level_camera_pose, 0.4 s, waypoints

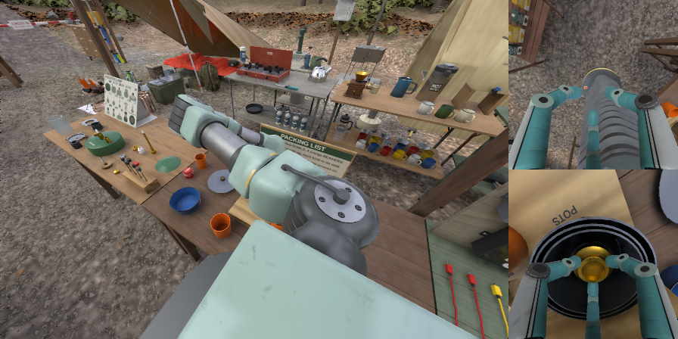R 57 595 477, -5 100 5, 1 -5 100, 42, tips 0 -29 146, 26 14 146, -25 14 146. L -450 289 -195, 0 100 0, -48 0 88, 40, tips 0 28 147, 24 -14 147, -24 -14 147. Base. Head -59 45. Camera 673, 0 71 70, 100 0 0
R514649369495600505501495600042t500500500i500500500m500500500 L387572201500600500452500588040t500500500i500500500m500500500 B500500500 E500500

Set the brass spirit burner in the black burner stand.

R514649369495600505501495600028t500505498i494496498m506497498 Li500499501
